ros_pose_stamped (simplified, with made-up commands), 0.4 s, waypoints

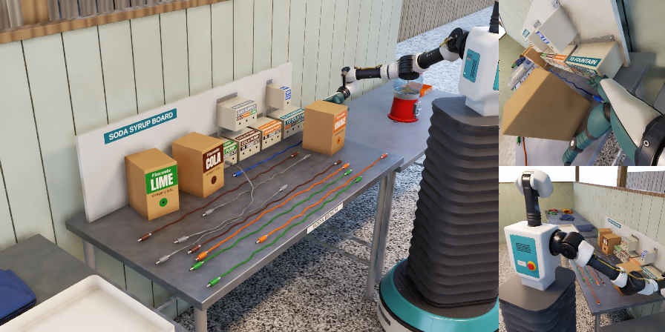R 430 -514 120, 21 90 -39, 92 -32 -22, 96, tips 15 -34 109, 21 125 111, 4 126 111, -12 126 108, -30 121 89. Base. Camera 1258 1843 1053, -16 -88 -44, -98 18 1
pose: {position: {x: 0.4295, y: -0.5140, z: 0.1200}, orientation: {x: -0.711, y: -0.433, z: -0.390, w: 0.394}}
gripper: {position: 0.0960}
thumb: {thumb_x: 0.0148, thumb_y: -0.0335, thumb_z: 0.1090}
index: {index_x: 0.0210, index_y: 0.1253, index_z: 0.1108}
middle: {middle_x: 0.0041, middle_y: 0.1263, middle_z: 0.1114}
ring: {ring_x: -0.0124, ring_y: 0.1262, ring_z: 0.1081}
little: {little_x: -0.0296, little_y: 0.1207, little_z: 0.0886}
base: {forward: 0.0000, left: 0.0000, turn_left: 0.000}

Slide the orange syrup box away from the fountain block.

pose: {position: {x: 0.4643, y: -0.4638, z: 0.1136}, orientation: {x: -0.704, y: -0.447, z: -0.349, w: 0.428}}
thumb: {thumb_x: 0.0149, thumb_y: -0.0289, thumb_z: 0.1121}
index: {index_x: 0.0210, index_y: 0.1221, index_z: 0.1138}
middle: {middle_x: 0.0041, middle_y: 0.1239, middle_z: 0.1130}
ring: {ring_x: -0.0124, ring_y: 0.1232, ring_z: 0.1111}
little: {little_x: -0.0291, little_y: 0.1196, little_z: 0.0904}
